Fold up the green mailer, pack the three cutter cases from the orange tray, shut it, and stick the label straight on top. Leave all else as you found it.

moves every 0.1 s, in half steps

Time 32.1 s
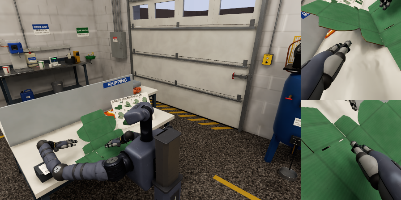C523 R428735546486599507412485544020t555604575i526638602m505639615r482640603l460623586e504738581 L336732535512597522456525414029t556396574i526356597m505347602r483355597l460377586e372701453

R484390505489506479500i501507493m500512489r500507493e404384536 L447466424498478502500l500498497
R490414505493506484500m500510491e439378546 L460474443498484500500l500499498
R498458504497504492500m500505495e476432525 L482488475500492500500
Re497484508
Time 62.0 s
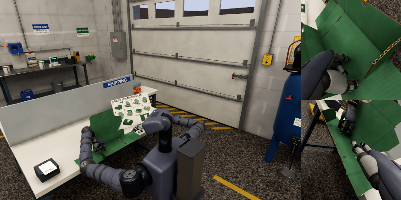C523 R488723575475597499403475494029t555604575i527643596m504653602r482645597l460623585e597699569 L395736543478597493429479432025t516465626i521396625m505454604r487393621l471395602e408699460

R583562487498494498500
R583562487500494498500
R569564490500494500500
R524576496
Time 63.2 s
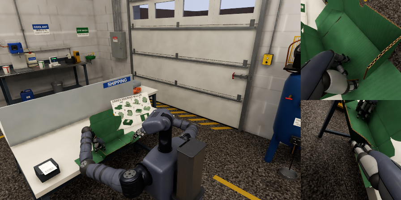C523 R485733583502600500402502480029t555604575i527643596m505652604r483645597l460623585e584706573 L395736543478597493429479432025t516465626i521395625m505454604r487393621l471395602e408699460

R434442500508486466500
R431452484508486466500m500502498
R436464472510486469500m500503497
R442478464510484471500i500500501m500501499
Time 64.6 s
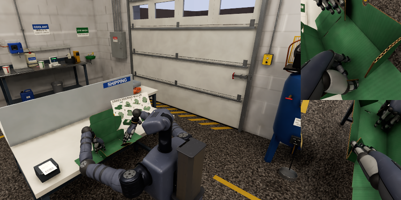C523 R468724570535593514414537466029t555604575i526644597m504653602r483645597l460623585e542702579 L395736543478597493429479432025t516465626i521395624m505454604r487393621l471395602e408699460

R494504506
Ri501500499
R498504504i501502497
Ri501502496
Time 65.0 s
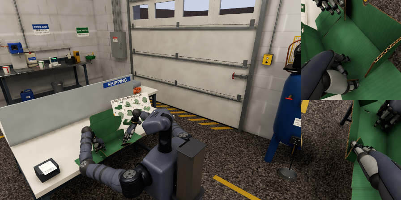C523 R467725570534593514414537466029t555604575i527642599m504653602r483645597l460623585e542702579 L395736543478597493429479432025t516465626i521395624m505454604r487393621l471395602e408699460

Ri501502495
Ri501502495
R501496516500500500500i501502495
R507484541498504502500i501501496
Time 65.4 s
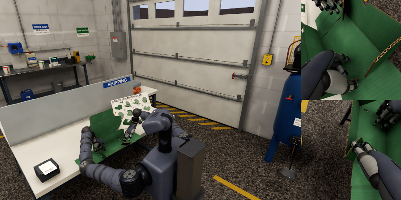C523 R468723573534593514413537466030t555604575i527645593m504653602r483645597l460623585e542702579 L395736543478597493429479432025t516465626i521395624m505454604r487393621l471395602e408699460

R521486553495508510500
R533504548493512522500i500499502
R545522543490514527500
R554532538490516529500i499499504e611518493
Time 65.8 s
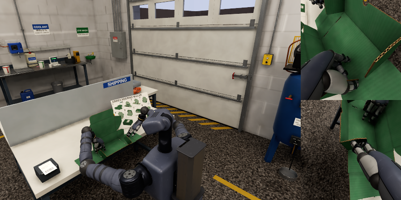C523 R476725582519598505406520473030t555604575i527644594m504653602r483645597l460623585e556704579 L395736543478597493429479432025t516465626i521395625m505454604r487393621l471395602e408699460

R540520535495520518500i499498504 Le498498498
R512494535498526500500
R490476535501532486500i500500501
R482470535501532482500
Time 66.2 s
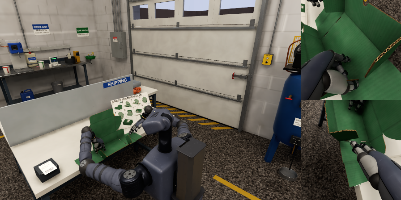C523 R479723589521598501402521494029t555604575i527643597m504653602r483645597l460623585e564703579 L395736543478597493429479432025t516465626i521395624m505454604r487393621l471395602e407698459

R480472537501532482500
R479474539501532484500
R468478532501534486500
R447486521499534490500i500500499
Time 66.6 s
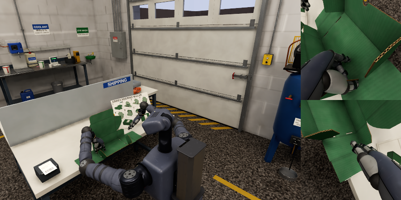C523 R473717596531595494407531518029t555604575i527643597m504653602r483645597l460623585e553697581 L395736543478597493429479432025t516465626i521395624m505454605r487393621l471395602e407698459

R429494515499534492500
R425496515499534492500
R429504513498532494500
R437516514498526496500
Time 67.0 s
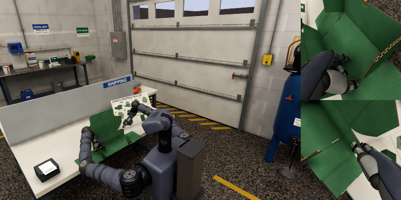C523 R460716598533593485415536538029t555604575i527643596m504653602r483645597l460623585e535693579 L395736543478597493429479432025t516465626i521395624m505454604r487393621l471395602e407698459

R451532515500516496500i500500501
R465550516
R490548501500502500500
R520528473500506502500
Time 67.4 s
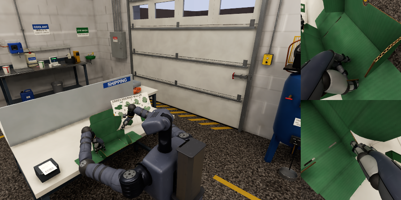C523 R453724599533593482419538544029t555604575i527644597m504653602r483645597l460623585e529695577 L395736543478597493429479432025t516465626i521395624m505454604r487393621l471395602e407698459

R535510450500510502500i500499501
R528506432500510500500e542516509
R509508424498510498500i501499501
R489514421498510498500i501499500
